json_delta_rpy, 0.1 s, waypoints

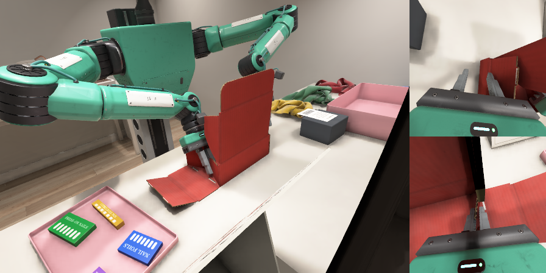R 544 -134 802, 56 -9 -82, -10 -99 3, 9. L 557 106 867, 42 -21 -88, -10 -98 18, 45. Base. Camera 940 -462 1184, -69 55 -46, 66 75 -9

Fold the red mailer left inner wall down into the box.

{"right": {"position": {"x": -0.8, "y": 2.1, "z": -3.0}, "rotation": {"roll": 0.8, "pitch": -0.6, "yaw": 1.7}, "grip": 0.00}, "left": {"position": {"x": 0.6, "y": 1.3, "z": -2.0}, "rotation": {"roll": -0.8, "pitch": 0.0, "yaw": -1.0}, "grip": 0.45}, "base": {"forward": 0.1, "left": 0.0, "turn_left": 0.0}}
